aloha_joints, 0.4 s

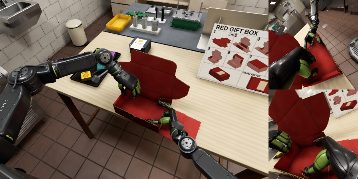R joints 58 49 -89 101 144 12 1, 527 -51 897, 12 94 -33, 99 -12 1, 96, tips 15 -6 123, 24 105 125, 7 106 125, -10 41 66, -22 39 59. L joints 88 33 -90 76 117 -64 -55, 536 87 949, 2 0 -100, 1 100 0, 21, tips 15 -27 124, 21 -62 126, 4 -64 126, -13 -64 122, -27 -66 109. Torso joints 405. Base. Camera 143 -159 1549, 56 31 -77, 42 -91 -5
[1.531, 0.577, -1.563, 1.324, 2.043, -1.118, -0.962, 0.22, 0.015, -0.027, 0.124, 0.021, -0.062, 0.126, 0.004, -0.064, 0.126, -0.013, -0.064, 0.122, -0.027, -0.066, 0.109, 1.012, 0.855, -1.545, 1.771, 2.508, 0.204, 0.021, 1.00, 0.015, -0.006, 0.123, 0.024, 0.105, 0.125, 0.007, 0.106, 0.125, -0.010, 0.041, 0.066, -0.022, 0.039, 0.059, 0.405, 0.000, 0.000, 0.000]

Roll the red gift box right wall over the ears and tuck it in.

[1.438, 0.504, -1.594, 1.310, 1.959, -1.009, -0.917, 0.07, 0.015, -0.033, 0.124, 0.021, -0.053, 0.125, 0.004, -0.055, 0.125, -0.013, -0.057, 0.122, -0.027, -0.060, 0.109, 1.017, 0.857, -1.548, 1.773, 2.511, 0.205, 0.021, 1.00, 0.016, -0.007, 0.123, 0.024, 0.106, 0.125, 0.006, 0.108, 0.124, -0.010, 0.041, 0.065, -0.021, 0.039, 0.059, 0.404, 0.000, 0.000, 0.000]
